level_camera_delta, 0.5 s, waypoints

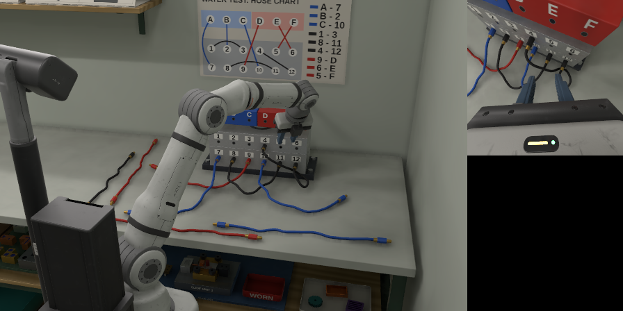R 164 693 1551, -15 85 51, 96 0 28, 36. Base. Camera 1739, 0 44 90, 100 1 0

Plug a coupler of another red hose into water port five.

R387528491500427500500 B500500500
